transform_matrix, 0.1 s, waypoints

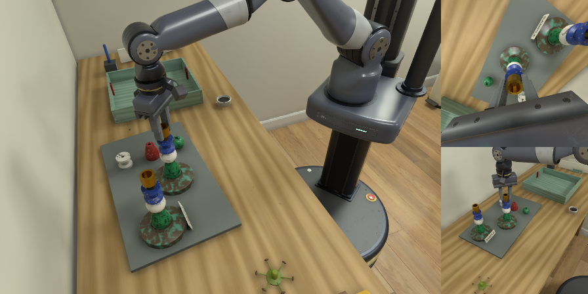R 615 -279 193, 0 0 -100, 95 32 0, 31. Base. Camera 982 221 663, -57 -49 -66, -61 79 -6
matrix: -0.317 0.948 0.001 0.615 0.948 0.317 0.001 -0.279 0.001 0.002 -1.000 0.193; gripper: 0.031
base: 0.000 0.000 0.000

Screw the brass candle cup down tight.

matrix: 0.102 0.995 0.001 0.615 0.995 -0.102 0.001 -0.279 0.001 0.001 -1.000 0.194; gripper: 0.019
